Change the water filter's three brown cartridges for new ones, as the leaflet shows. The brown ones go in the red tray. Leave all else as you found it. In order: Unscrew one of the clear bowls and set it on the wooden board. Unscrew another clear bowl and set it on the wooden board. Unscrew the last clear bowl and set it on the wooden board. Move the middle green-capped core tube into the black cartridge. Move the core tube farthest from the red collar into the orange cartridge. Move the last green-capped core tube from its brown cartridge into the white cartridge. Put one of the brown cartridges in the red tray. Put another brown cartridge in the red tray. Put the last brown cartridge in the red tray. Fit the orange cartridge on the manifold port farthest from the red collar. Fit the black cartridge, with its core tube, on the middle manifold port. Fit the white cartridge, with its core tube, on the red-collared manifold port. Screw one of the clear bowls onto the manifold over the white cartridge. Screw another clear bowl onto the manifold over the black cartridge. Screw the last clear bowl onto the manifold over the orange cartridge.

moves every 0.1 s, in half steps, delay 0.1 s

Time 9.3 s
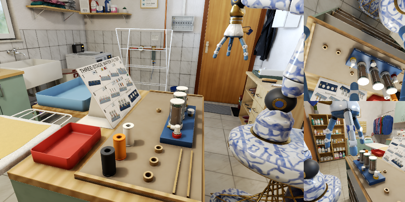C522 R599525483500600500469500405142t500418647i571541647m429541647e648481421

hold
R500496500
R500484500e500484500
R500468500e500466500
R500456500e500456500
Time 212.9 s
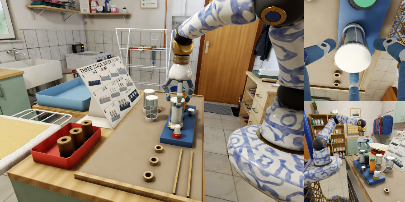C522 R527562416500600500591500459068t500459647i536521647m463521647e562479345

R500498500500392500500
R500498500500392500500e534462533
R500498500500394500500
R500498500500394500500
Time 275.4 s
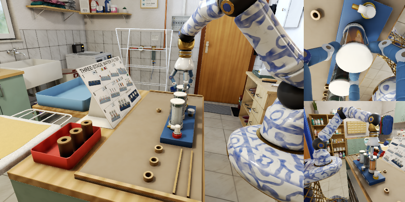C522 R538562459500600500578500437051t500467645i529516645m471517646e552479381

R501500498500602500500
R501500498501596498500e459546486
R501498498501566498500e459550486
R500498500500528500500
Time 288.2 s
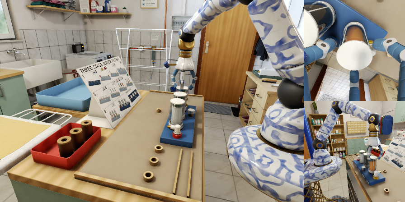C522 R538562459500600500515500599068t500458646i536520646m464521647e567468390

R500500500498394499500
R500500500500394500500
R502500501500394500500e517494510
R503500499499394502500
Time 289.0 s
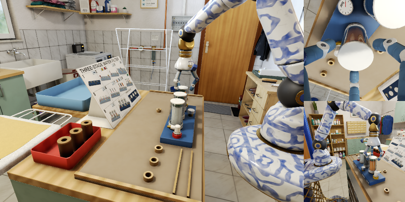C522 R538562459500600500401500511068t500458646i536520646m464521647e576465397

R502500501499394502500
R500500500500394500500
R500500500500394500500
R500500500500394500500e508498507
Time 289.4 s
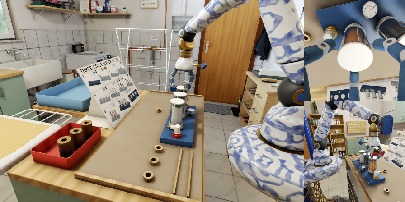C522 R539562459500600500430500429068t500458646i536520646m464521647e581464400

R500500500500394500500
R501500498500392500500
R500500500499392502500
R500498500497406501500
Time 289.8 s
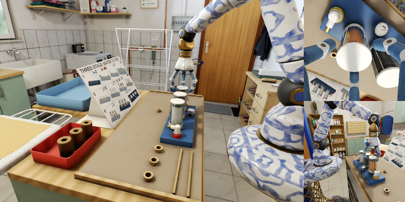C522 R539562459500600500503500400068t500458646i536520646m464521647e583463402

R500498500500448500500
R500500500500484500500
hold
hold
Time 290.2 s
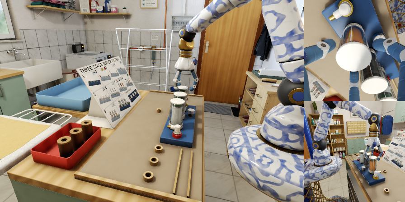C522 R539562459500600500526500404068t500458646i536520646m464521647e584463403

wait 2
R500502500
hold
R501502498
hold
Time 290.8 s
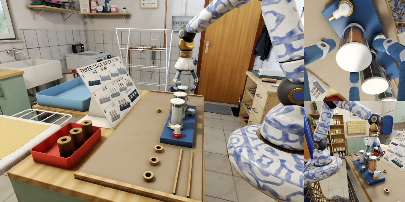C522 R538562459500600500526500403068t500458646i536520646m464521647e583463403

R500500500
Rt500501500i499500500m501500500
Rt500506500i494497500m506497500
Rt500511500i490494500m510494500
Rt500503500i495497499m505497499
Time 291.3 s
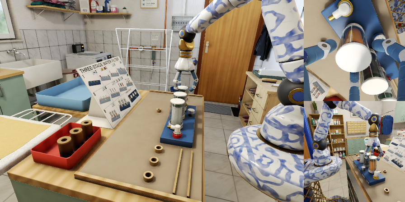C522 R539562459500600500526500403061t500462646i533519646m466520647e583463403

Rt500510498i487492496m514492496
Rt500518494i479488491m523487490
Rt500522492i475486489m527484488
R500498500500532500500
R500498500500576500500
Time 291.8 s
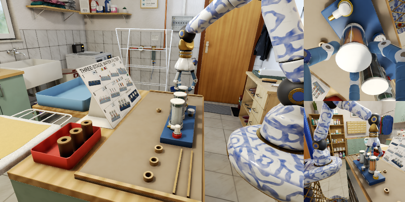C522 R538563459500600500517500401052t500466646i528516646m471517646e583463403

R502498501501600498500
R502498501501606498500t500520493m525484488
R502498501501608498500
R502498501500608500500e483502486
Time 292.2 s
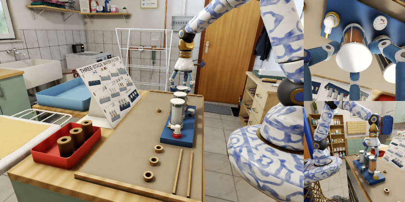C522 R538563459500600500443500418052t500466646i528517646m471518646e581464401

R502498501502606501500
R502498501501606498500
R502498501501608498500
R502498501501608498500
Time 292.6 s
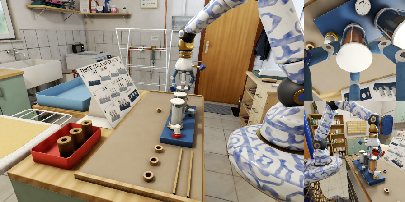C522 R538563459500600500401500484051t500467646i529517646m471518646e577464398

R502498501501608498500
R503498502501608498500
R503498502500608500500
R503498502500606500500e478508483
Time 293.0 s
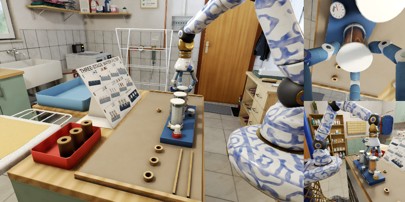C522 R538563459500600500420500560051t500467646i529517646m471518646e574465395

R502498501501606498500m523482489
R502498501501608498500
R504498500501608498500
R504498500501606498500
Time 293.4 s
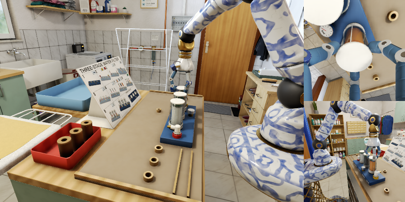C522 R538563459500600500478500598051t500466646i529516646m471517646e570467393

R503498499501606498500
R503498499501608498500
R503498499500608500500e468518480
R503498499500606500500
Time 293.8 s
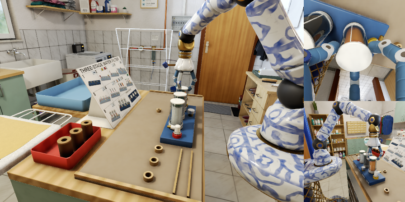C522 R538563459500600500563500577051t500466646i529516646m471517646e563470388

R503498499501606498500
R503498499501608498500
R501498498501608498500
R501498498500608500500
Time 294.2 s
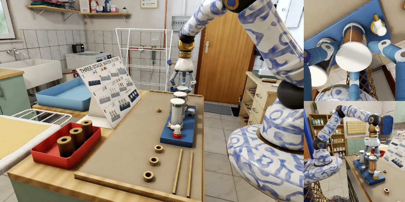C522 R538563459500600500600500508051t500466646i529516646m471517646e557475384

R500498500500606500500e462534481
R500498500500606500500
R500498500501606498500
R500498500501608498500
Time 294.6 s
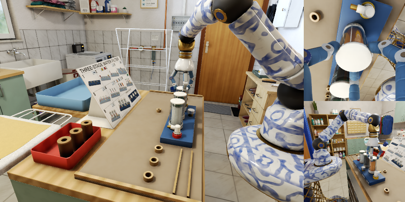C522 R538563459500600500575500434051t500466646i528517646m471517646e549482380

R500498500502608501500
R500498500502606501500
R499498502500574500500e476530493
R499498502500532500500
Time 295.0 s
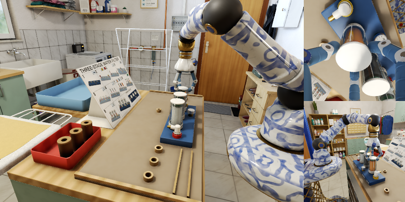C522 R538563459500600500514500401051t500466646i530515646m472518646e543489378

Ri474488488m521481489
hold
Rt500519493i475489490m519485491
Rt500509498i488495497m508492497
Rt500499500i500500501m500500501
Ri501500500m499500500
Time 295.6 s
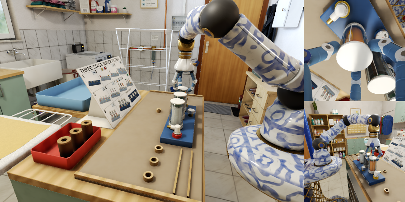C522 R538563459500600500511500401053t500465646i532515647m473520646e543490378

Rt500498500i501501500m499500500
R502500501t500498500i501501499m499500499
Rt500496500i503502500m497501500
Rt500491500i507506500m489503500
Rt500486500i511509500m483506499
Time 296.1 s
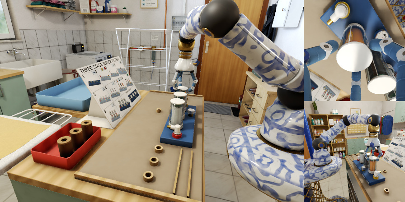C522 R538563459500600500511500401061t500461646i534517646m469522647e543490378

Rt500483500i514510500m482507500
Rt500482500i516510500m484508500
Rt500482500i516510500m485508500
Rt500484500i516510500m485508500
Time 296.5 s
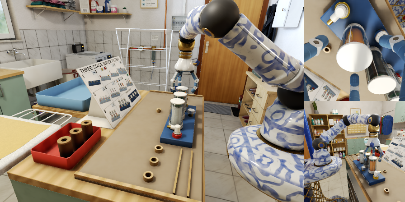C522 R538563459500600500511500401096t500443647i548527647m451529647e543490378

Rt500482500i516510500m484509500
Rt500488501i513508500m487507500
hold
Rt500495500
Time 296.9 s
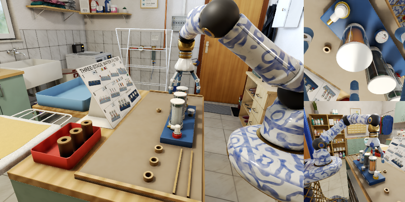C522 R538563459500600500511500401142t500420647i570540647m431540647e543490378

Rt500497499
Rt500499499
R500484500
R500462500e502498497
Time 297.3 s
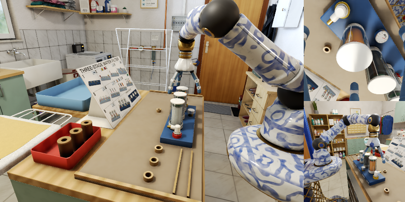C522 R538563459500600500511500401142t500418647i571541647m429541647e543489378

R508438491500488500500e512484486
R517418478500472500500e530462475
R530408464498464499500
R538410453498462499500
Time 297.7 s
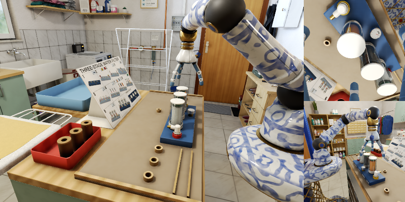C522 R541548456500600501524501403142t500418646i571541647m429541647e549482373

R540414449498462499500
R540418449498462499500
R534432460498462499500
R526452471499462497500
